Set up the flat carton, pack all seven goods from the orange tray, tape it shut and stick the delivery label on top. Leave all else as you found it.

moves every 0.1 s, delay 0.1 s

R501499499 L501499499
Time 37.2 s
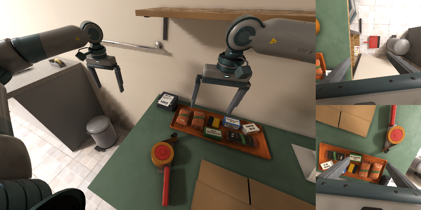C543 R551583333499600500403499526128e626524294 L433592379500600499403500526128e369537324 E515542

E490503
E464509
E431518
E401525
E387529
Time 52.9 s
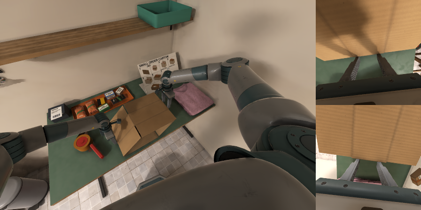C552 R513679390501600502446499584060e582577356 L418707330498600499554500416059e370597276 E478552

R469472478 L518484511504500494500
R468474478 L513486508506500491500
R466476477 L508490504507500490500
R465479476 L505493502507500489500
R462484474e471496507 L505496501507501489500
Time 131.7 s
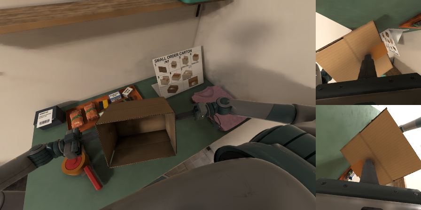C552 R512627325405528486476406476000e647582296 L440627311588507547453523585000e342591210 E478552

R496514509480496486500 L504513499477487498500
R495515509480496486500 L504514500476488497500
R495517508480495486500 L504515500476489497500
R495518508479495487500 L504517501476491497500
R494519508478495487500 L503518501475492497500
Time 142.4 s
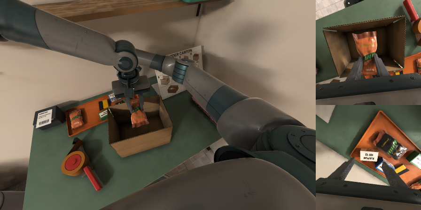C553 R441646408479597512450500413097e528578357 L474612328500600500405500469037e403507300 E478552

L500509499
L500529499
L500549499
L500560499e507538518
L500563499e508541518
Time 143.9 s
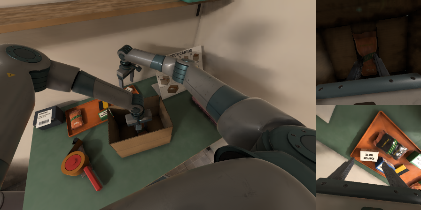C553 R441646408479597512450500413097e528578357 L474667327500600500405499469037e410545313 E478552

L500501499500500500540
L500500498500500500528
hold
hold
hold
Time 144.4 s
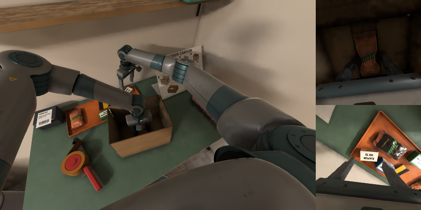C553 R441646408479597512450500413097e528578357 L474668328500600500405499469080e408549312 E478552

L500488499
L500467499
L500447499e489461494
L499435499e489454492
L500431498e489451490
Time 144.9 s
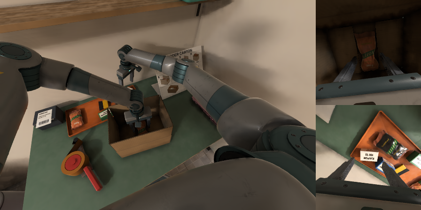C553 R441646408479597512450500413097e528578357 L474658328500600500405500469080e407543312 E478552

L500430498e489452488
L500431498e491454487
L500431499e490456485
L498432499e488458483
L494434500e486461481
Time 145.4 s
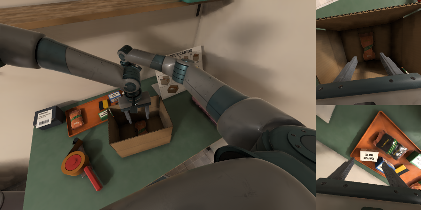C553 R441646408479597512450500413097e528578357 L474630328500600500405500469080e403524307 E478552

L483442503501500500500
L467453508504499501500
L451466511507499503500
L439476514509499503500
L431484514509499504503e453490465
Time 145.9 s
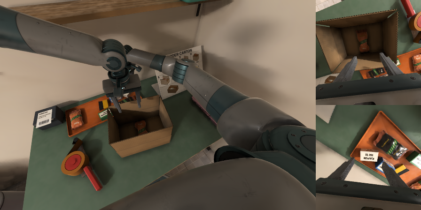C553 R441646408479597512450500413097e528578357 L463610331498600505405500468080e394510298 E478552

L427488514508499503500e451495463
L426493513508499503500e453500463
L426496512507499503500e453505462
L426500512506499503500e455510463
L427502511505498502500e458513464
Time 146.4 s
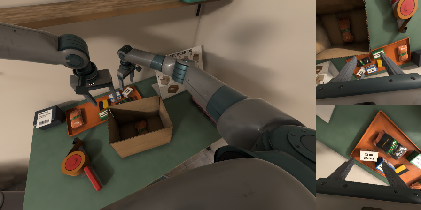C553 R441646408479597512450500413097e528578357 L434607337495599516405500467083e375507283 E478552

L427506511e461516466
L428510511503497501500e465519468
L428514511502497500500e470521472
L429517511501496500500e473524475
L431521511499496499500e477526481
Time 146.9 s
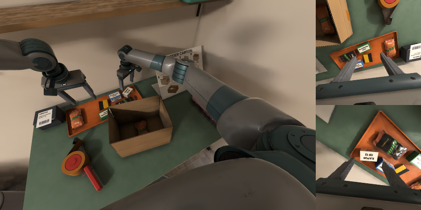C553 R441646408479597512450500413097e529578357 L405611342494598520407501464083e359513268 E478552

L433526510498495499500
L436532510496495499500
L438536510495494498500
L443542510493494498500
L449548508492493497500e501536516
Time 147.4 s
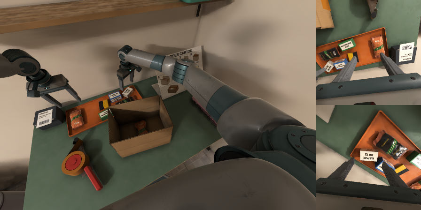C553 R441646408479597512450500413097e529578357 L378623346495599515409502458083e351524262 E478552

L458555506491493497500e506540523
L469562504490492496500e511544529
L480555502491493497500
L490536500
L497516500
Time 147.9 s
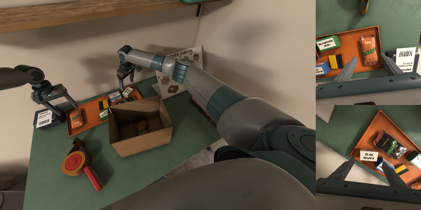C553 R441646408479597512450500413097e529578357 L363645348500600501414500449083e353540269 E478552

hold
hold
L502499499500500500500
hold
hold
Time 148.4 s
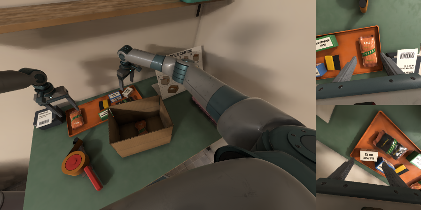C553 R441646408479597512450500413097e529578357 L363647348500600500414500448083e354543271 E478552

L501519499500501500500
L501539498
L501554498e509536514
L501553499e510536514
L501541500e509529511
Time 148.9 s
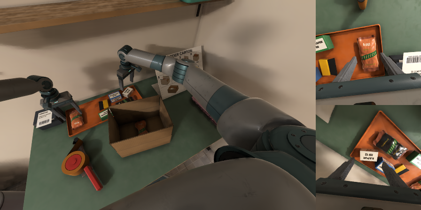C553 R441646408479597512450500413097e529578357 L363659348500600499414500449083e355549273 E478552

L501526499e507519508
L501513499e505512506
hold
hold
hold
